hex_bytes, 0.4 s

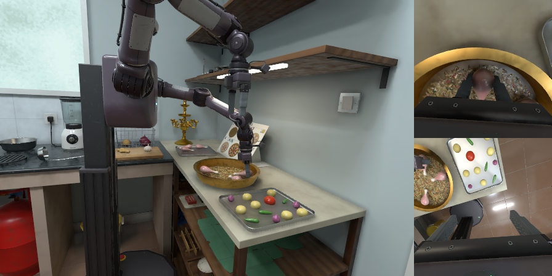R 101 36 698, 0 100 0, 17 0 -99, 110. L 232 373 1027, 15 99 -2, -14 0 -99, 40. Base. Camera 410, 1 19 98, 100 -5 0

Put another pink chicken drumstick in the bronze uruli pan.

7FF8058018008008000007FB8088058008008007BF800800800
